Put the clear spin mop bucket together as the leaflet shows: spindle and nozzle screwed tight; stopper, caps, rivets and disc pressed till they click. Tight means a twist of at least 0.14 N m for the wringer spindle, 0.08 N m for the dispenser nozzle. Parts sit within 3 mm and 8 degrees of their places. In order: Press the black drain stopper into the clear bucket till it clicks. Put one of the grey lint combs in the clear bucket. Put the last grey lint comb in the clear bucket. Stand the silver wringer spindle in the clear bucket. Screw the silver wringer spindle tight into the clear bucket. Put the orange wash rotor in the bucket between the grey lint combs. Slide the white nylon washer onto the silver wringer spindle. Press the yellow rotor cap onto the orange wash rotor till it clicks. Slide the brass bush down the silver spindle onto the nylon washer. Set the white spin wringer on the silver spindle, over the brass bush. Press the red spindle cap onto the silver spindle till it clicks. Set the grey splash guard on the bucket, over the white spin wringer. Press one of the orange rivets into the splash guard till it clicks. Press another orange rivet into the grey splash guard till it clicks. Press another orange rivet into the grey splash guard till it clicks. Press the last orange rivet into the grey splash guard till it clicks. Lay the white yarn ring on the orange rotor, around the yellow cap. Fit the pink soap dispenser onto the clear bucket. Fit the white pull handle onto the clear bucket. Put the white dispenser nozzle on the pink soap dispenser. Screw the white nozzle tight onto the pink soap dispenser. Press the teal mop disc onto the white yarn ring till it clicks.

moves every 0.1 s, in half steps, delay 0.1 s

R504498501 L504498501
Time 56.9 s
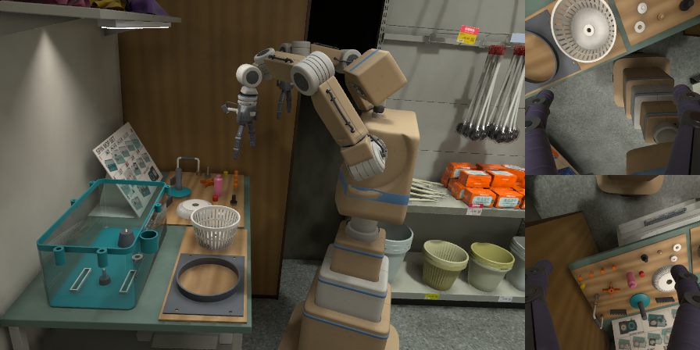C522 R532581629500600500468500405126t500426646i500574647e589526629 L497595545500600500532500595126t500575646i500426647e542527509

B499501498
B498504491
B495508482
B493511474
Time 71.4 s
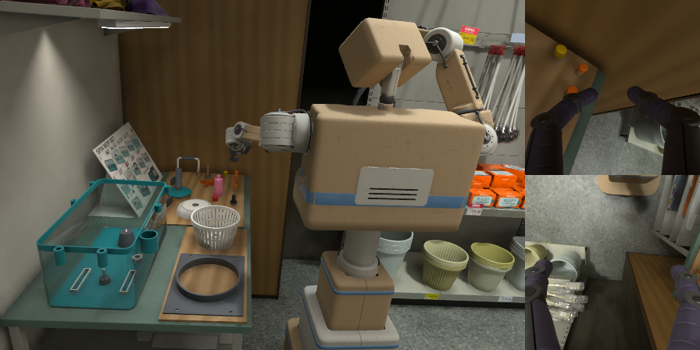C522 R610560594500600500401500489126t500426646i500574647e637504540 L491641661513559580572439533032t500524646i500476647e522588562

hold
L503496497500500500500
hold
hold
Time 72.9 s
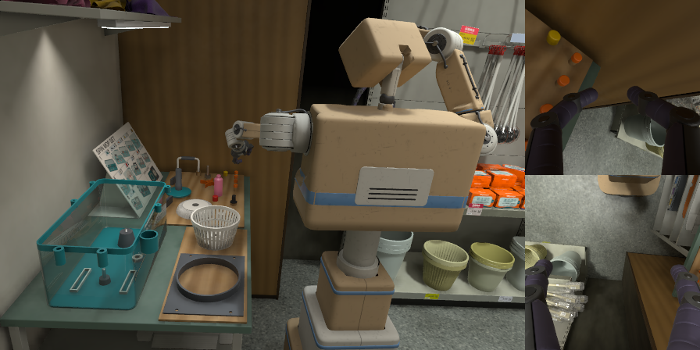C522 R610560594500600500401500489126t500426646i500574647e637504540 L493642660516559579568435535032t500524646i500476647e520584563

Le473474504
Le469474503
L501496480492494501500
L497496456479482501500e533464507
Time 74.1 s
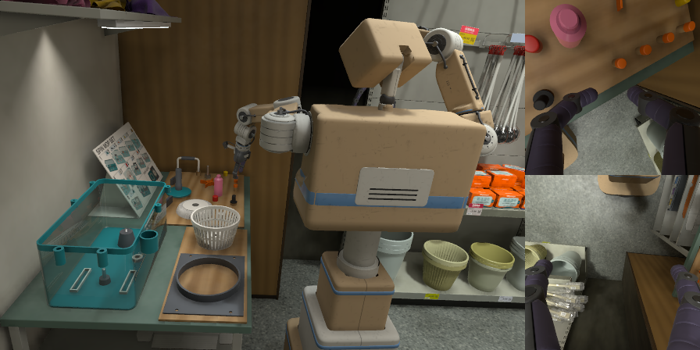C522 R611560594500600500401500489126t500426646i500574647e637504540 L489650624491594533527470591032t500524646i500476647e531565565

L484524412458458481500
L488528433470470486500
L493522458482482490500
L498508480
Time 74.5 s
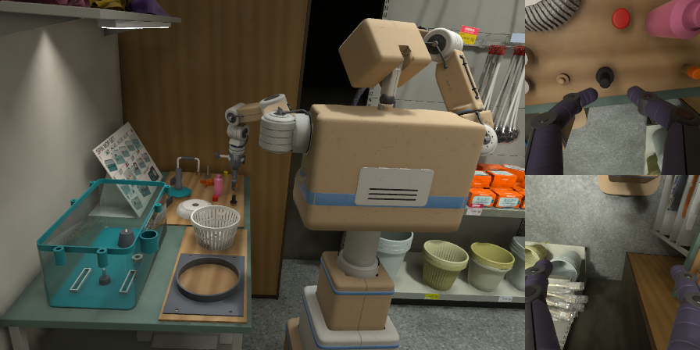C522 R610560594500600500401500489126t500426646i500574647e637504540 L486656606498600504498496600032t500524646i500476647e520566565

L501498493497498500500
hold
hold
L503502497
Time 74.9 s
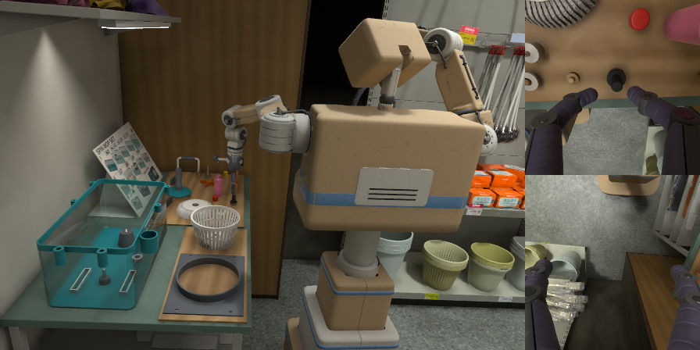C522 R610560594500600500401500489126t500426646i500574647e637504540 L486658604500600500494500600032t500524646i500476647e517567565

L506510499
L509514502
L507514504
L506518502
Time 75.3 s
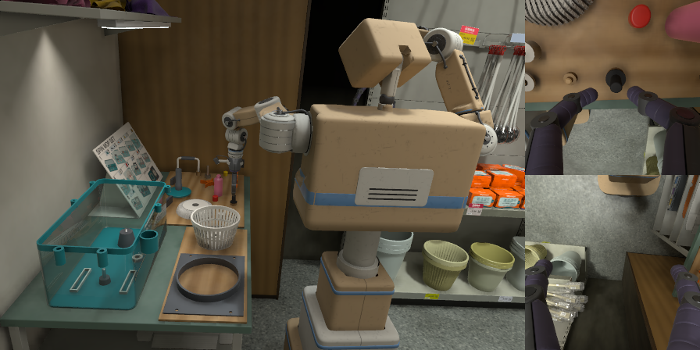C522 R610560594500600500401500489126t500426646i500574647e637504540 L486660605500600500494500600032t500524646i500476647e517568565

L504526498
L503526497
L503518497
L503508497
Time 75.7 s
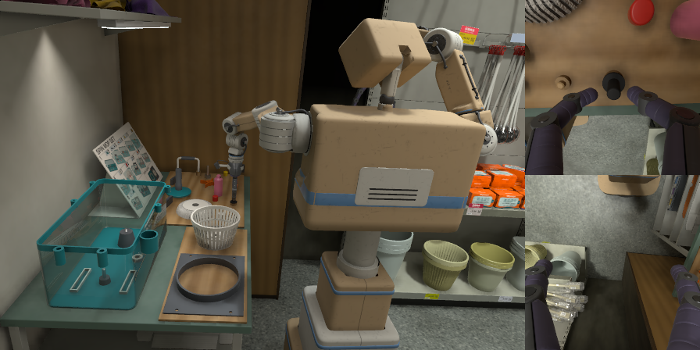C522 R610560594500600500401500489126t500426646i500574647e637504540 L487666606500600500494500600032t500524646i500476647e515572565

hold
hold
Lt500499500i500501500
Lt500496500i500505500
hold
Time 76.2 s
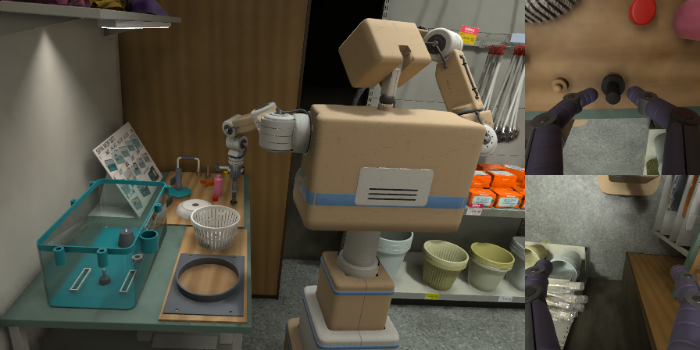C522 R610560594500600500401500489126t500426646i500574647e637504540 L487667606500600500494500600031t500524646i500476647e514573565

Lt500496500i500505500
Lt500496500i500505500
Lt500496500i500505500
Lt500496500i500505500
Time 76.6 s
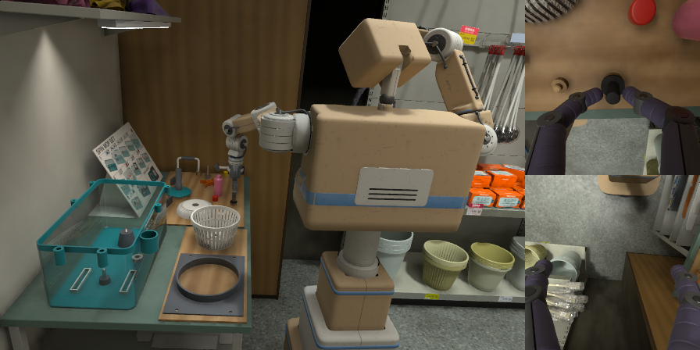C522 R610560594500600500401500489126t500426646i500574647e637504540 L487667606500600500494500600019t500518646i500483647e514573565

Lt500496500i500505500
Lt500496500i500505500
Lt500496498i500507497
Lt500488495i500519491
Lt500480490i500530483
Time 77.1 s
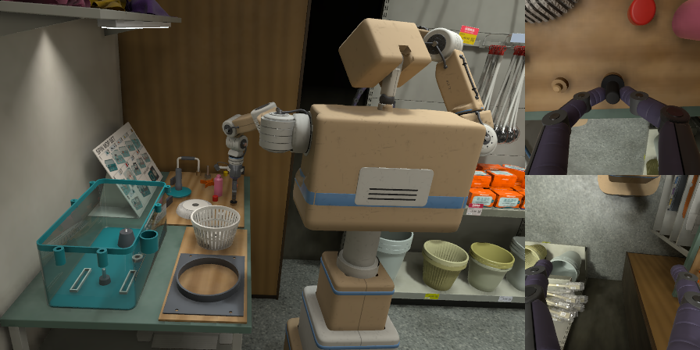C522 R610560594500600500401500489126t500426646i500574647e637504540 L487667606500600500494500600012t500515646i500486647e514573565

Lt500478489i500531482
L502476494t500478489i500531482
L502448494500498500500
L502422488500496500500
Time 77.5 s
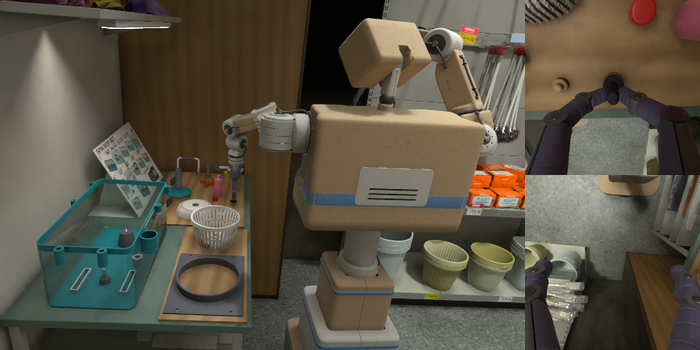C522 R610560594500600500401500489126t500426646i500574647e637504540 L487667605500600500494500600007t500513645i500489645e515572565

L499406476500494500500e524430499
L495404459500492500500e525420495
L491408438497492500500e529416490
L488422423497492500500e526422485
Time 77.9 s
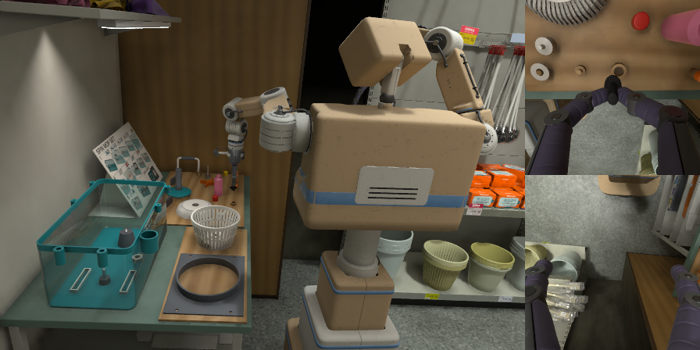C522 R610560594500600500401500490126t500426646i500574647e638504540 L486648601500600501490499599005t500512645i500490645e522557565

L485428415497492500500e521424481
L484436409497492500500e512432479
L485442408497492500500e509444479
L484444406497492500500e505454481
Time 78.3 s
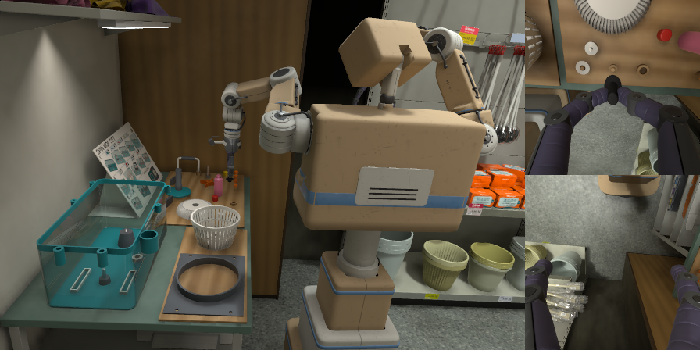C522 R610560594500600500401500489126t500426646i500574647e637504540 L482633585500600501484499599005t500512645i500490645e527541561

L482442405497492500500e496448476
L477444406498492499500e488446474
L471450406497492497500e478456479
L461458406496492499500e467466483
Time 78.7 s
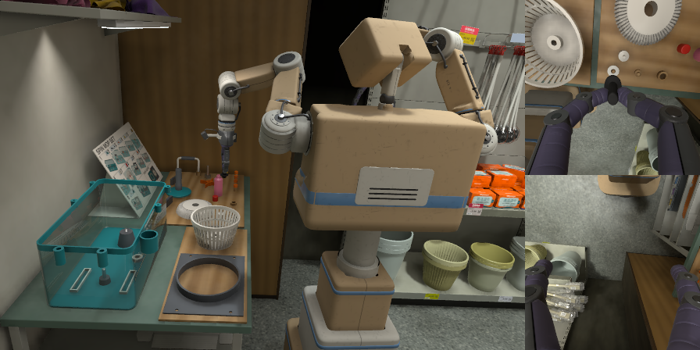C522 R610560594500600500401500490126t500426646i500574647e637504540 L479622566500600501478499598005t500512645i500490645e528530556

L451466408497492500500
L442474411497492500500
L435482413497492500500
L429490416497492500500
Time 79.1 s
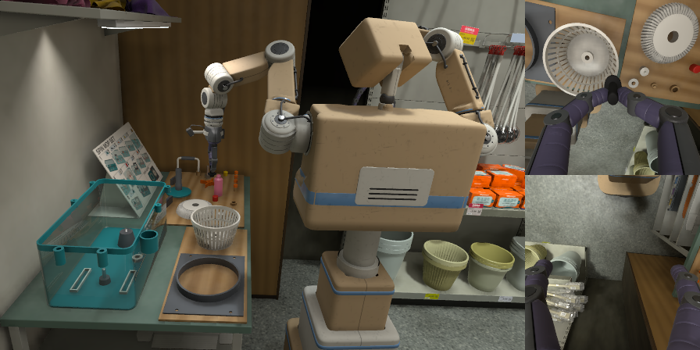C522 R610560594500600500401500489126t500426646i500574647e637504540 L469615547500600501472499596005t500512645i500490645e519523552

L427494419499492502500
L425496421499492502500
L426498423499492502500
L426498423499492502500
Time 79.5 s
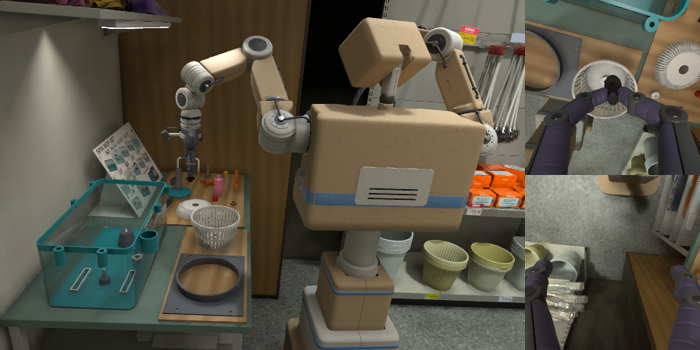C522 R610560594500600500401500489126t500426646i500574647e637504540 L453614530500600500467500594005t500512645i500490645e500522547

L427496425499492502500
L426498423499490502500
L426504423499490502500e421506438
L430518427500492503500
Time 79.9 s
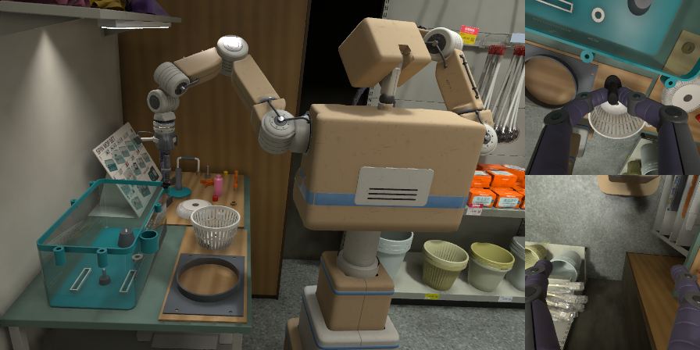C522 R610560594500600500401500489126t500426646i500574647e638504540 L437614514501600500461501592005t500512645i500490645e482523537

L438538434500492503500
L451564447500492503500
L467584465500492503500
L484598482499492502500
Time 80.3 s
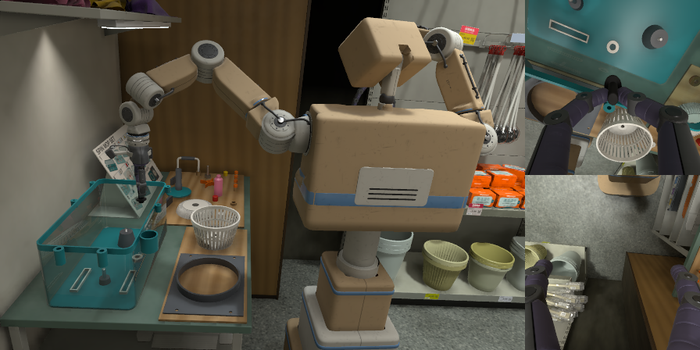C522 R610560594500600500401500489126t500426646i500574647e638504540 L424622500501600500455500589005t500512645i500490645e467528525

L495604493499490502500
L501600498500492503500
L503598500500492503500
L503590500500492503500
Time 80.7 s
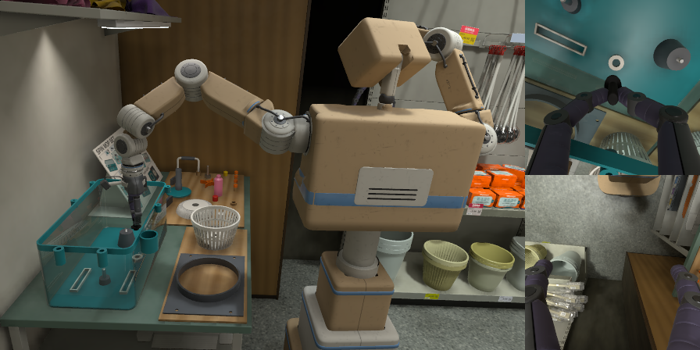C522 R610560594500600500401500489126t500426646i500574647e638504540 L421644497501600499450501587005t500512645i500490645e458542522

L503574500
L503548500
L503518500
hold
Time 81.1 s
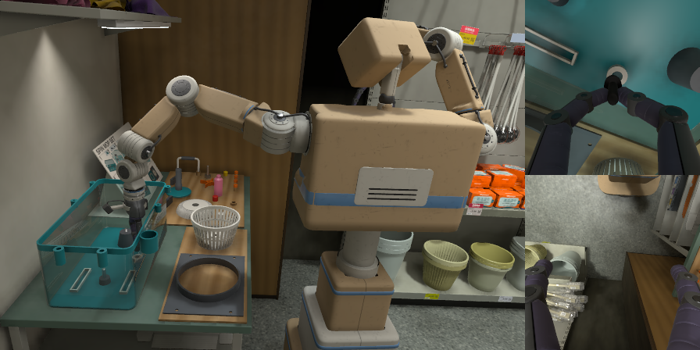C522 R610560594500600500401500489126t500426646i500574647e638504540 L421661497500600500447501585005t500512645i500490645e454552520

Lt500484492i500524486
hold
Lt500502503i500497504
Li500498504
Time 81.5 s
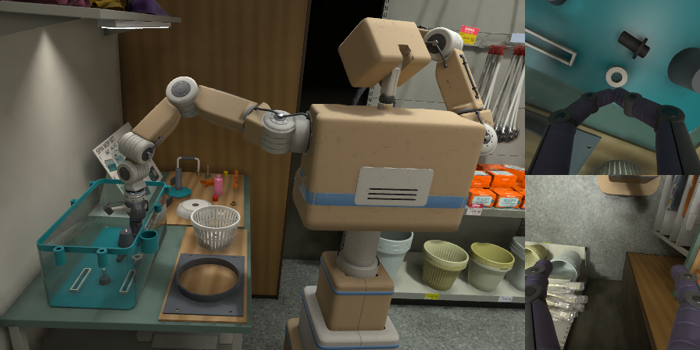C522 R610560594500600500401500489126t500426646i500574647e638504540 L421661497500600499447500585000t500507643i500496643e454552520

L503498497500498500500t500500502i500500503
Lt500497501
Lt500497500i500502499
L501494498t500490495i500516492
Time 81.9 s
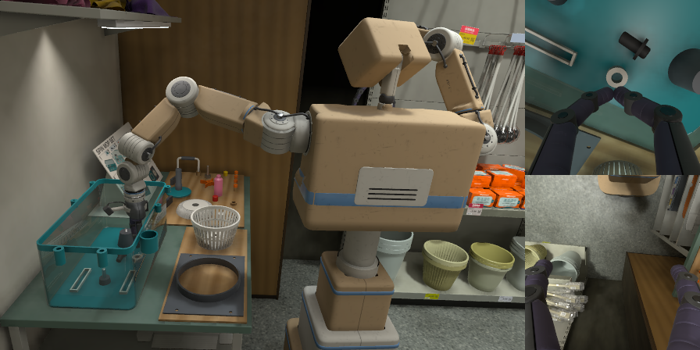C522 R610560594500600500401500489126t500426646i500574647e638504540 L421661497500600499446501584000t500509646i500494647e454552520

L501472498t500492496i500514494
L503454500t500497499i500506498
L504464498t500497499
Lt500497498
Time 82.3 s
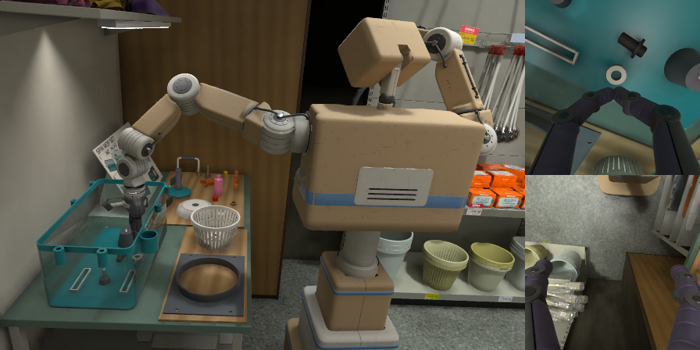C522 R610560594500600500401500489126t500426646i500574647e638504540 L421657497500600499446500584000t500507646i500495647e455549521

Lt500497498i500505497
hold
L501492498
L501486498i500504498
